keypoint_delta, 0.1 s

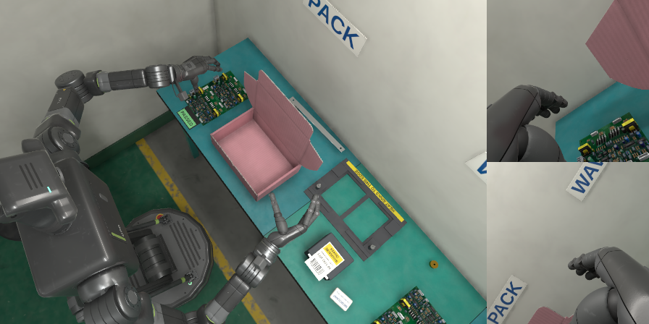R 150 878 223, 5 -15 99, 100 -5 -6, 96, tips 15 -12 123, 21 106 124, 4 106 125, -13 107 122, -28 104 102. L -118 1051 723, 30 93 22, -73 37 -57, 96, tips 15 12 123, 21 -106 124, 4 -106 125, -13 -107 122, -28 -104 102. Base. Camera 1244, 1 94 35, 100 -1 0

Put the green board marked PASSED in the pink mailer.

R500500500 L505510495493498482494511489i500500500m500500500 B500500500
